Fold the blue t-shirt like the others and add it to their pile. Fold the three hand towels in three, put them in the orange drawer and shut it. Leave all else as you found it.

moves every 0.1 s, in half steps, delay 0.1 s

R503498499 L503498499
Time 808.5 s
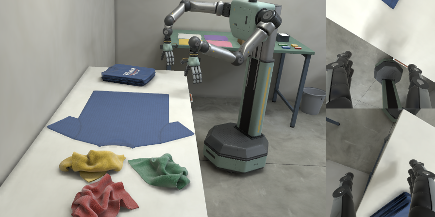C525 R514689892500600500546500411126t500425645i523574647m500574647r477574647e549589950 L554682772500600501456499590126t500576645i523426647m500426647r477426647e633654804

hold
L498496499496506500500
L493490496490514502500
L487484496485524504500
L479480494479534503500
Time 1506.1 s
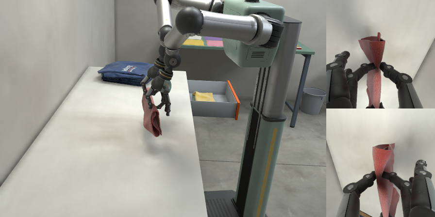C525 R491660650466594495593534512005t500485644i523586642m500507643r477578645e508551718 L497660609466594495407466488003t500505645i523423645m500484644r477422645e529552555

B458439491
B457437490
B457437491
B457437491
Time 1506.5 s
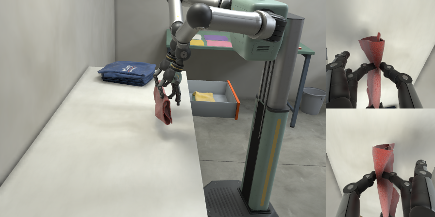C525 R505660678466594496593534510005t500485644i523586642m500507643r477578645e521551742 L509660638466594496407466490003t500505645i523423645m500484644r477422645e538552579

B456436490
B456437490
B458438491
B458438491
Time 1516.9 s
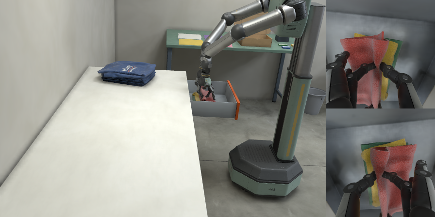C525 R582723838499600500600501498005t500486644i523586642m500509644r477578645e624600875 L581723798500600500400500502004t500505644i523423645m500483644r477422645e619600757

R524460503 L526460497
R526462501 L526462497
R530464503 L528464499
R532466501 L532466499
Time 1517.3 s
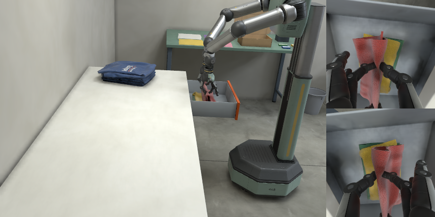C525 R588714838499600500600501498005t500486644i523586642m500509644r477578645e622593885 L587714797500600500400500502004t500505644i523423645m500483644r477422645e617593748

R532468501 L532466497
R534468501 L536468497
R534466501 L536468497
R534468501 L534468499
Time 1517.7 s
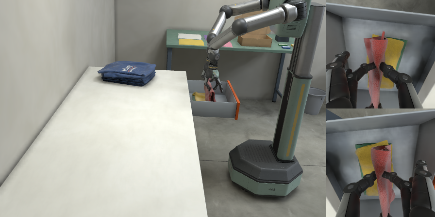C525 R595707838499600500600501498005t500486644i523586642m500509644r477578645e621589890 L594707797500600500400500502004t500505644i523423645m500483644r477422645e616589742

R534468501 L534468499
R534470501 L534470499
R530472501 L530472499
R526476501 L528476499
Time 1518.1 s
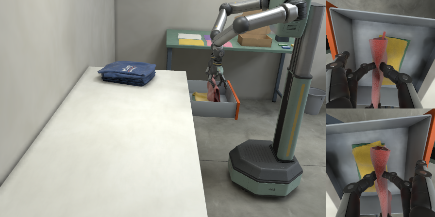C525 R601701838499600500600501498005t500486644i523586642m500509644r477578645e621586894 L599701797500600500400500502004t500505644i523423645m500483644r477422645e616587738

R520480499 L520482497
R516486499 L514486497
L510492500
R504498502 Le496492506
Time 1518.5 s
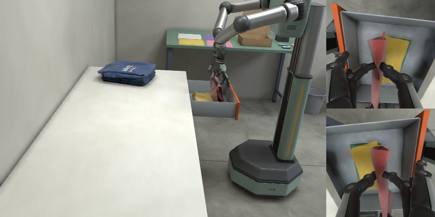C525 R604698837499600500600501498005t500486644i523586642m500509644r477578645e621584896 L603698796500600500400500502004t500505644i523423645m500483644r477422645e617585736

hold
hold
hold
hold
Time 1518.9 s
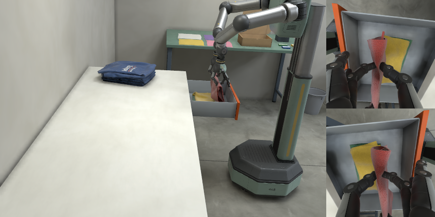C525 R604698838499600500600501498005t500486644i523586642m500509644r477578645e621584896 L603698797500600500400500502004t500505644i523423645m500483644r477422645e616584736

hold
hold
hold
hold
